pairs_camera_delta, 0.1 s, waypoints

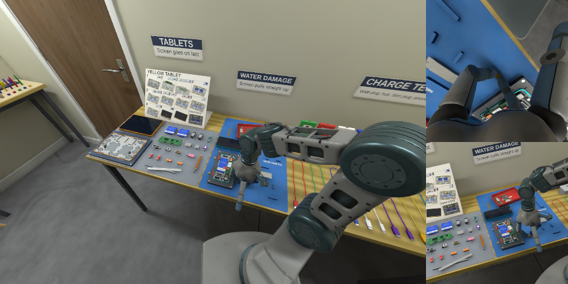R 132 176 685, 0 70 72, -96 -20 20, 10, tips 0 -15 157, 124 0 138, 0 15 158, -124 0 138. Base. Camera 632, 0 -70 -72

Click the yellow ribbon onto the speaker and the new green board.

position x=+0 y=-1 z=+0 rotation rx=-0.1 ry=+0.2 rz=+0.6 grip=-4 thumb thumb_x=+0 thumb_y=+1 thumb_z=+0 index index_x=+0 index_y=+0 index_z=+0 middle middle_x=+0 middle_y=-2 middle_z=+0 ring ring_x=+0 ring_y=+0 ring_z=+0 | base forward=+1 left=+0 turn_left=+0.0
